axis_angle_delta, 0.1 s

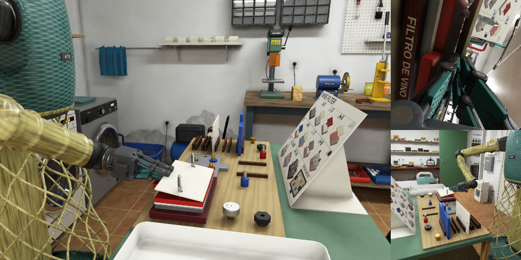R 611 -257 947, 98 -6 -17, 17 -1 99, 3. Base. Camera 793 -949 1266, -14 95 -27, 99 14 0

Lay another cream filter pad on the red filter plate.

position: 0.1 0.0 0.1; rotation: 0.22 -0.47 -0.85 0.1; gripper: 0.0
base: 0.0 0.0 0.0
